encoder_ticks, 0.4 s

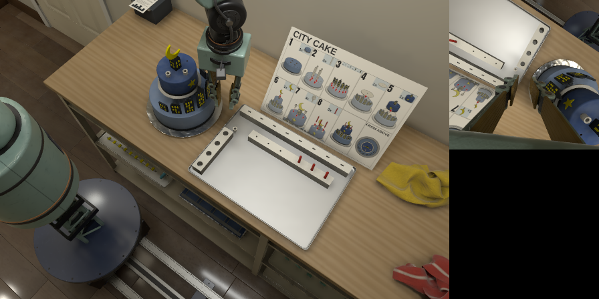R joints 41 37 118 0 26 117, 525 -433 173, -1 2 -100, -36 93 2, 30. Torso joints 220. Base. Camera 18 -824 1044, 37 30 -88, 58 -81 -3
2517,2469,3394,2053,2341,3382,30,220,0,0,2048

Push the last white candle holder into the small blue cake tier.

2533,2543,3369,2055,2280,3669,30,220,0,0,2048
